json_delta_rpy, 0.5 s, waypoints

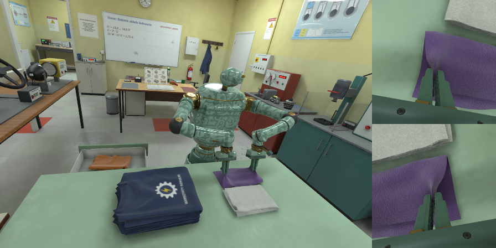R 504 -100 836, 27 4 -96, 0 -100 -4, 5. L 500 100 836, 24 -3 -97, 1 -100 3, 6. Base. Camera 1167 -595 1459, -87 28 -41, 25 96 13

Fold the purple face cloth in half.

{"right": {"position": {"x": -18.4, "y": -3.4, "z": -15.6}, "rotation": {"roll": -0.2, "pitch": -4.5, "yaw": 0.1}, "grip": 0.06}, "left": {"position": {"x": -24.0, "y": -3.3, "z": -13.7}, "rotation": {"roll": -0.2, "pitch": -4.5, "yaw": 0.0}, "grip": 0.07}, "base": {"forward": 0.0, "left": 0.1, "turn_left": 0.0}}
